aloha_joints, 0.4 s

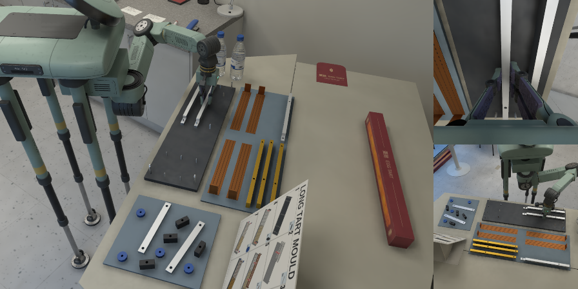R joints -89 106 63 129 60 99 58, 528 106 44, 0 0 -100, -97 26 0, 13. Torso joints 606. Base. Camera 509 -1084 933, 5 72 -69, 100 -1 5
[-1.553, 1.854, 1.102, 2.255, 1.053, 1.731, 1.021, 0.11, 0.606, 0.000, 0.000, 0.000]

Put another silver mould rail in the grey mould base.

[-1.554, 1.853, 1.104, 2.257, 1.055, 1.730, 1.021, 0.24, 0.606, 0.000, 0.000, 0.000]
